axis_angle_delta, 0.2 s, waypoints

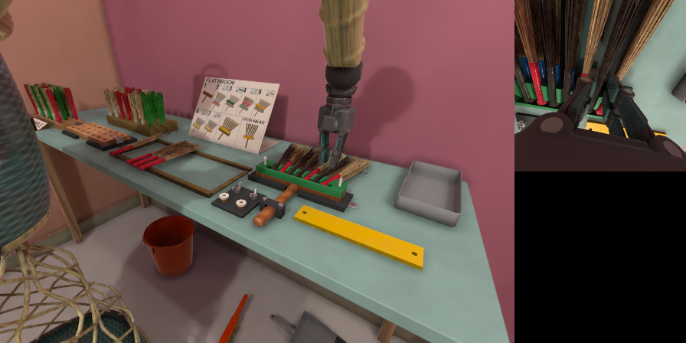R 769 -407 86, 0 -1 -100, 12 -99 1, 19. Base. Camera 175 -690 355, 65 62 -45, 70 -72 2

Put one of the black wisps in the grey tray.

position: 0.1 0.0 -0.8; rotation: 0.09 -0.09 -0.99 4.0
base: 0.0 0.0 0.0
